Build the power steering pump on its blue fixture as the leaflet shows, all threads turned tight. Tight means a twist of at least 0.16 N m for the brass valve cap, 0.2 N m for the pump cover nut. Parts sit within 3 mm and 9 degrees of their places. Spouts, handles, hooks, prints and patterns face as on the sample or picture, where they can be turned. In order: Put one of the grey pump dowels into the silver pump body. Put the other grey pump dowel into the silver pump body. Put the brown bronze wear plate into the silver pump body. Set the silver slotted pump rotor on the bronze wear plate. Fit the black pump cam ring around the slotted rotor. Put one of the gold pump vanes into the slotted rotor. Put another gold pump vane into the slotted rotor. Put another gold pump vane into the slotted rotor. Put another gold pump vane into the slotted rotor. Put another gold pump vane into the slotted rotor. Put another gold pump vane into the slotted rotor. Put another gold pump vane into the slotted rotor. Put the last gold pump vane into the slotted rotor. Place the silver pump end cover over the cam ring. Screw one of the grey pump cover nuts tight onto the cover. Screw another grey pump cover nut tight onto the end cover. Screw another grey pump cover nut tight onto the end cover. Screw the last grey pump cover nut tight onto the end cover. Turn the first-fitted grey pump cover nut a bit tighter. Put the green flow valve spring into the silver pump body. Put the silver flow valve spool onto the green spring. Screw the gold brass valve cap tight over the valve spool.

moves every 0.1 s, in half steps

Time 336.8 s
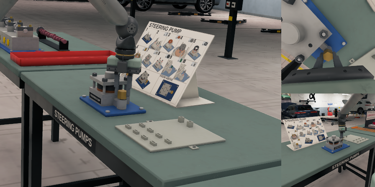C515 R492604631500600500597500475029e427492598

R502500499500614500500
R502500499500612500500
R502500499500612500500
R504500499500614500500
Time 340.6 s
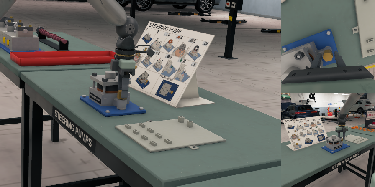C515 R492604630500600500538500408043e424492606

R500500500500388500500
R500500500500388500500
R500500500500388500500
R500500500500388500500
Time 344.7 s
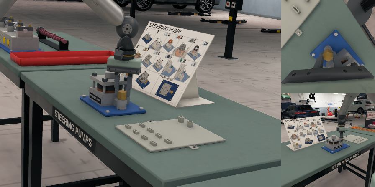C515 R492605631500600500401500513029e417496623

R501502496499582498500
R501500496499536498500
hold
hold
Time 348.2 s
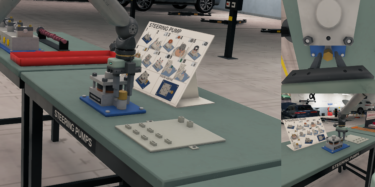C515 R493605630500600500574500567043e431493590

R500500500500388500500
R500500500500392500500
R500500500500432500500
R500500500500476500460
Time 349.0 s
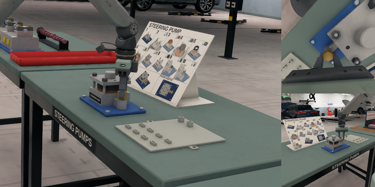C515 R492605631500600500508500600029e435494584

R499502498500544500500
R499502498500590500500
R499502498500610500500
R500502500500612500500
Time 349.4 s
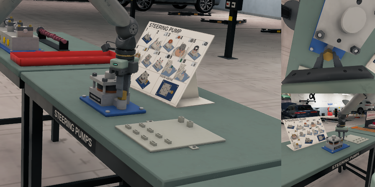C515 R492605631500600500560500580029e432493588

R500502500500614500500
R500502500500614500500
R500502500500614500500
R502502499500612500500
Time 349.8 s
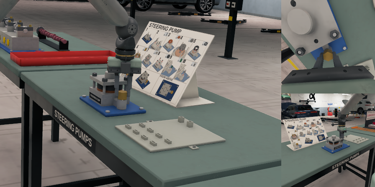C515 R492605630500600500600500504029e429492595

R502502499500612500500
R503502501502612499500
R503502501502612499500
R503502501502614499500
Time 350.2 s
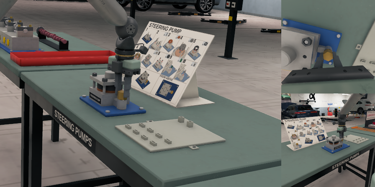C515 R492605630500600500576500435029e426492601

R504502499500614500500
R504502499500612500500
R504502499500612500500
R504502499502612499500e485506537
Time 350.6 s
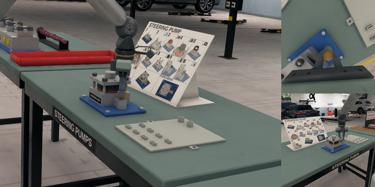C515 R492605631500600500487500401029e423492608

R504502499502612499500
R504502499500614500500
R503502497500614500500
R503502497500612500500
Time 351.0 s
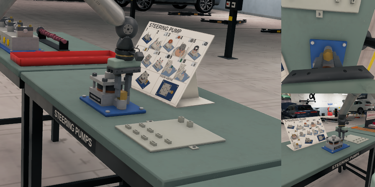C515 R492605631500600500422500437029e420494616

R503502497500612500500
R503502497500614500500
R503502497500614500500
R501502497500608500500
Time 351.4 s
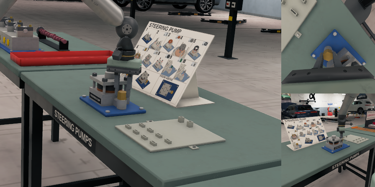C515 R492605631500600500404500530029e417497624

R501502497500568500500
R501502497500524500500
hold
hold
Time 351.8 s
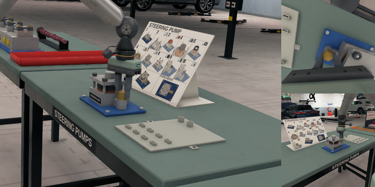C515 R492605631500600500418500557029e416498626

R501502497500500500514
hold
R499500498
hold
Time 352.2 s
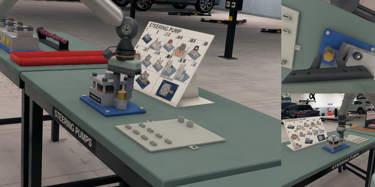C515 R492605630500600500418500558043e416498626

R500500500500478500500
R500500500500434500500
R500500500500402500500
R500500500500394500500
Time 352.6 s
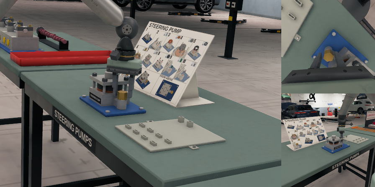C515 R492605630500600500401500517043e418496622

R500500500499392498500
R500500500500392500500
R500500500500392500500
R502500499500392500500
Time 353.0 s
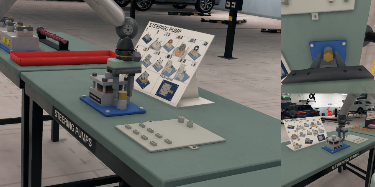C515 R493605630500600500421500438043e420494615

R500498500500392500500
R500500500500392500500
R500500500500414500500
R500500500500458500500
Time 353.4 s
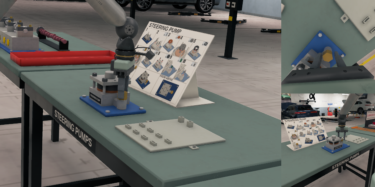C515 R493605630500600500487500401043e423492608

R501500502500490500460
R500500500500500500460
R500500500500500500466
hold
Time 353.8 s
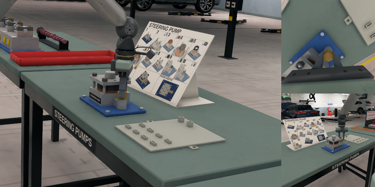C515 R493605631500600500492500400029e423492608

R499500498500514500500
R499500498500542500500
R499500498500556500500
R499500498500550500500
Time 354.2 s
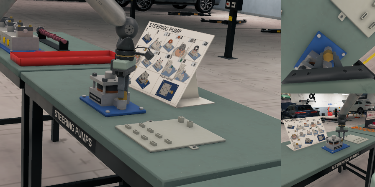C515 R493605631500600500467500406029e422493610

R500500500500538500500
R500500500500534500500
R500500500500534500500
R500500500500534500500
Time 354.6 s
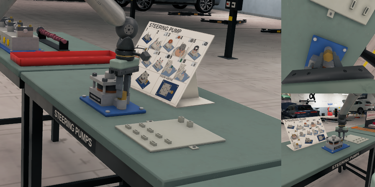C515 R493605631500600500442500419029e421493612

R500500500500534500500
R500500500500534500500
R500500500500534500500
R500500500500534500500
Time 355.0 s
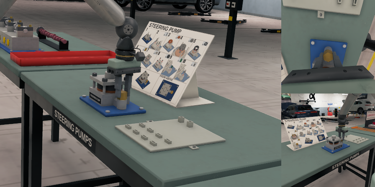C515 R492605630500600500423500436029e420494615

R500500500500534500500
R500500500500498500500
hold
hold
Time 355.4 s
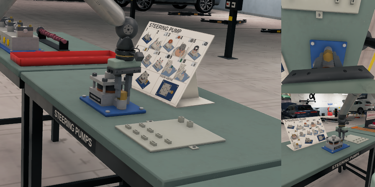C515 R492605630500600500422500437029e420494615

hold
hold
R500500500500506500500
R500500500500510500500
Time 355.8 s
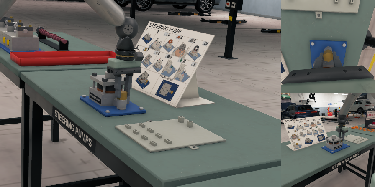C515 R492605630500600500421500439029e420494615

R500500500500508500500
hold
hold
R500500500500508500514
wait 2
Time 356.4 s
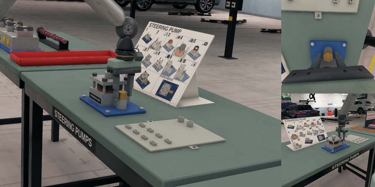C515 R492605630500600500420500440043e420494615

hold
hold
hold
R500470500
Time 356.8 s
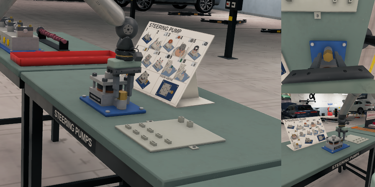C515 R492605630500600500419500441043e420494615

R500438500
R500422500
R502416499500500500540
R500414500500500500540
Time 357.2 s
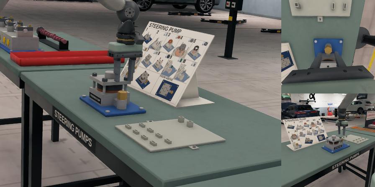C515 R493589630500600500419500441055e414488611

R500414500500500500540
R500426500501500502527
R500442500
R500468500
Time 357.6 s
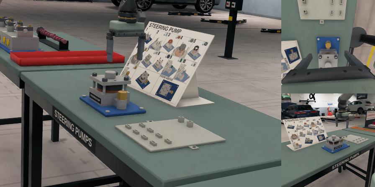C515 R492572630500600500419500441110e410485607

hold
hold
hold
hold
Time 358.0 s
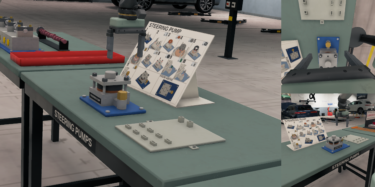C515 R492571630500600500419500441110e410485607

R500500500
hold
hold
hold
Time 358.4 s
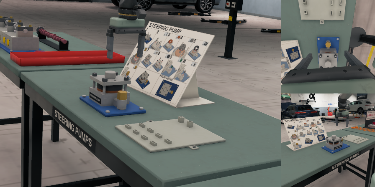C515 R492571630500600500419500441110e410485607

done
